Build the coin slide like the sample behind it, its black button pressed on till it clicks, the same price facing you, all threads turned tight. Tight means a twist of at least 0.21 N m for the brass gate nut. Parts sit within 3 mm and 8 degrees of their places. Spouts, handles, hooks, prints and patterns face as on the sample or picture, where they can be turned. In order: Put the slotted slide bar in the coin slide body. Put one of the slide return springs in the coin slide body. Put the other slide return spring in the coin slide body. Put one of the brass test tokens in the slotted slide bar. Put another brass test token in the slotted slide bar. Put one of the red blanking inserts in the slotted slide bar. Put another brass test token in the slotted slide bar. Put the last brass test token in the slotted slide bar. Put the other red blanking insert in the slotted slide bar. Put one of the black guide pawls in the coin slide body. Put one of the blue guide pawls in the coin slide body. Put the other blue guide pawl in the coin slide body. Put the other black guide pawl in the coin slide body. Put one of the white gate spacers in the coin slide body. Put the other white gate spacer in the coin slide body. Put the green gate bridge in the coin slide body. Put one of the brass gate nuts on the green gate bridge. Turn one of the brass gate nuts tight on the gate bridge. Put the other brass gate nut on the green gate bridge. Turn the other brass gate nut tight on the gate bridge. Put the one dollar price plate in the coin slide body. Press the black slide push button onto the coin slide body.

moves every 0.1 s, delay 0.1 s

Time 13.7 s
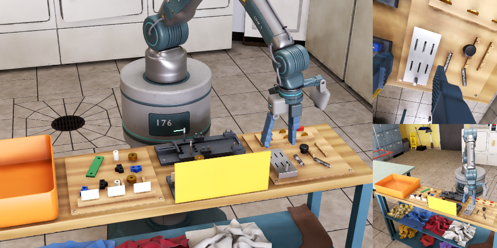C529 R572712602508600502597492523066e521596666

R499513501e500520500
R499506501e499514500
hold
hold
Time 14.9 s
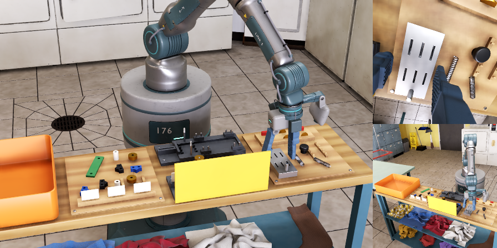C529 R573724602508600503597492523066e523606665

R498508501
R498503501
hold
hold
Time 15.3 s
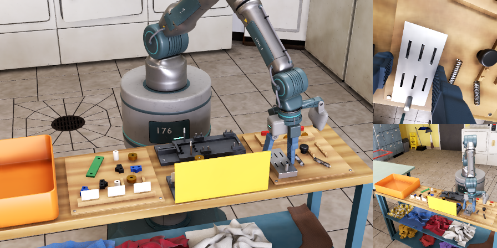C529 R573728602508600502597492523066e524608663

R499499501500500500460
R499499501500500500460
R499498501500500500460
R499498501500500500490
R499498501500500500490
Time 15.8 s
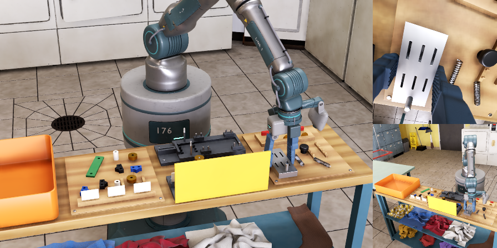C529 R573728602508600503597492523058e524608663

R499498501500500500490
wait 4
R499488500
R499477501
R496461503
R491453506500498500500
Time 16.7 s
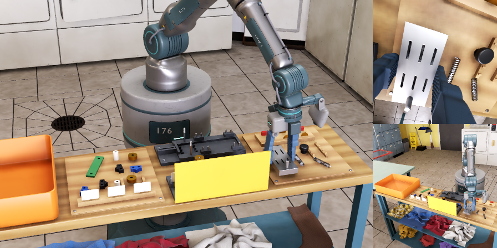C529 R573724602508600503597492523058e522606665

R474461516500489500500
R459477526500479500500
R453489530500468500500
R456495529500459501500
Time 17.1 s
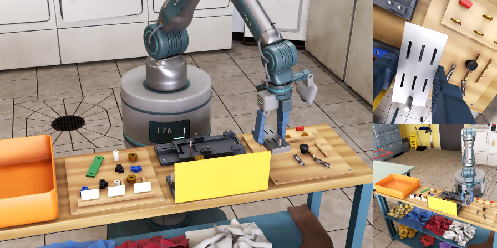C529 R560709609509600504589491544058e510593676

R458498527501455502500
R459499526501454502500
R459499526500454501500
R458500527500455501500
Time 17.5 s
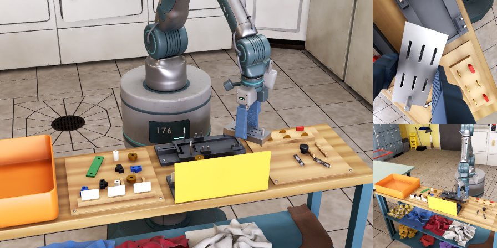C529 R544708619505600508549491586058e504588681

R458504527500459502500
R460510525500464502500
R468518520500475501500
R478523514500486501500
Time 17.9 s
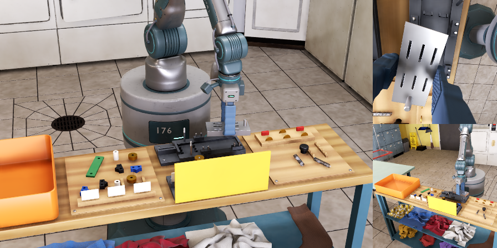C529 R524712630498600509485491598058e497584687

R489520508
R496513503
R499505502
R499500501
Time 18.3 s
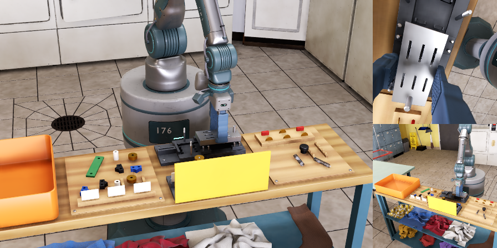C529 R520720633497600509478490597058e498585684

hold
hold
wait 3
R500498500
R500498500499499499500
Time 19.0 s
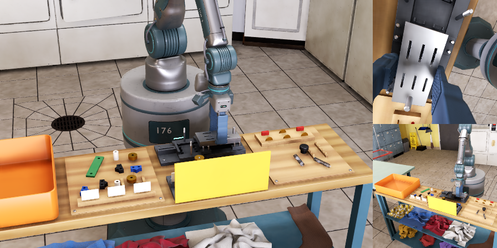C529 R520721633497600509478490597058e498585684

R500498500
hold
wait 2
R499498502
R499500502
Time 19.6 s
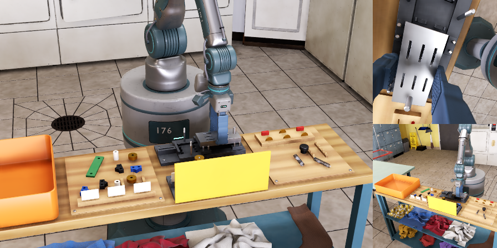C529 R520721633497600509477491597058e498585684

R499501502
R499502501
R500503501
R500503501
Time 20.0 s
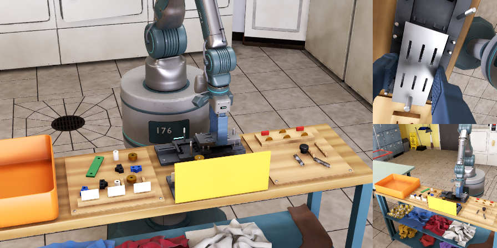C529 R520722633497600509477491597058e498585683

R499503501
R499503501
R499503501
R499502501
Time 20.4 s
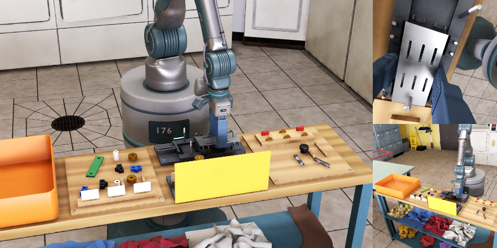C529 R520725633497600509477491597058e499586682

R499502500
R500501500
R500500501
hold
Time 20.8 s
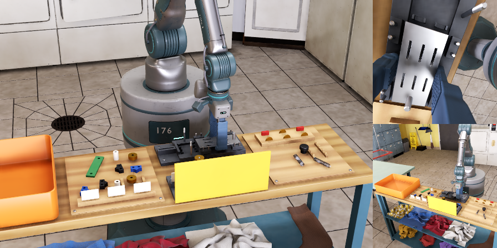C529 R520726633497600509477491597058e499587680

hold
R499499501500500500510
R499499501500500500508
hold
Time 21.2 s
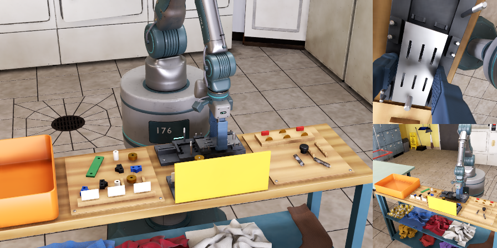C529 R520726633497600509477491597065e499587680

hold
hold
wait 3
R499498502
R499496502
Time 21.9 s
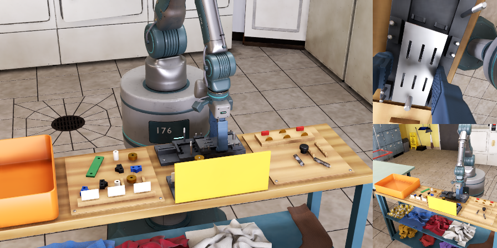C529 R520726633497600509477491597066e499587680

R499491502
R500488501
R500491500
hold
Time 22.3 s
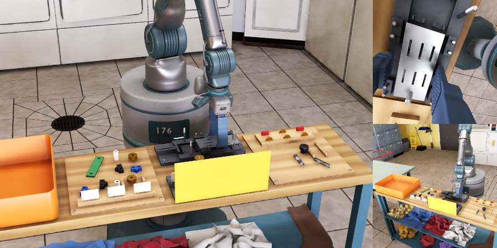C529 R520723633497600508477491597066e498586683

R499499501
hold
hold
hold
R503489499500500500460
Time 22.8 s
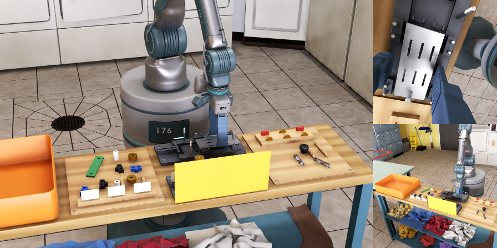C529 R520723633497600509477491597066e498586683

R509479496500498500460
R524476489502491501460
R539480482504481501460
R548488478505469502476
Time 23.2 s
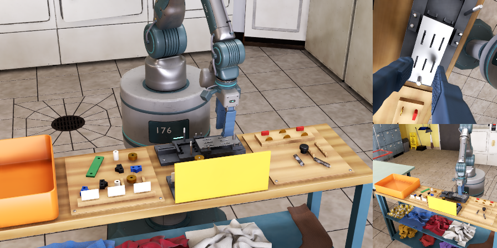C529 R527715630495599510468489594026e499585685

R548495479506460503500
R546499480506455505500
R545499479505454506500
R544499478504454506500
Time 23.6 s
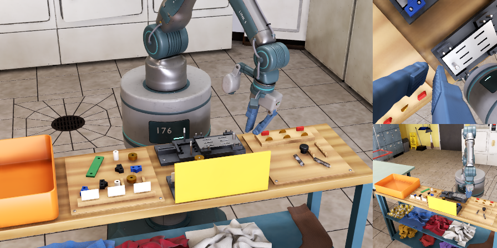C529 R548713621481597513421478557013e513593676

R544499478503454507500
R546500477501457507500
R547503476500463506500
R541508479500475504500
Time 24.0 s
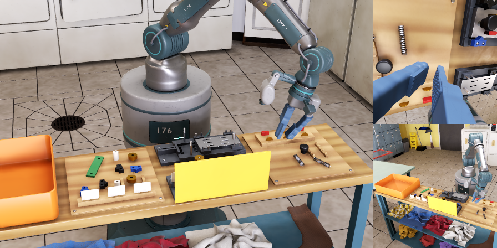C529 R569713611466594499406466496013e530605672

R532513484499486502500
R519514490499494500500
R507511496
R501506499
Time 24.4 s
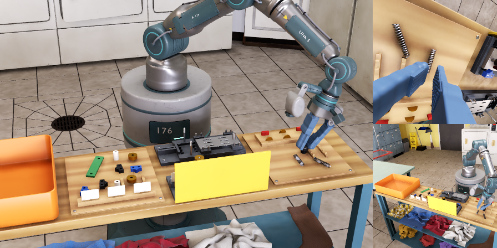C529 R581719606464593493410463478013e542617669

hold
hold
hold
R494506499
R489515498
